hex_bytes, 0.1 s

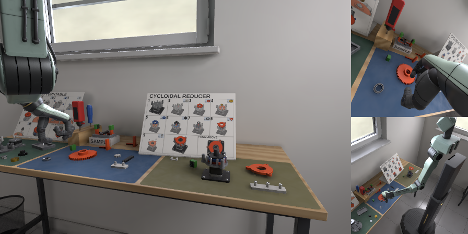R -474 231 790, 1 100 -1, 67 0 74, 20, tips 22 29 129, 23 84 130, 8 52 89, -13 49 80. Base. Camera 1096, 0 17 99, 100 1 0

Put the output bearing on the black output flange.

8B97AD89E8037FE762D36800800800800800800800800800800800800800800800
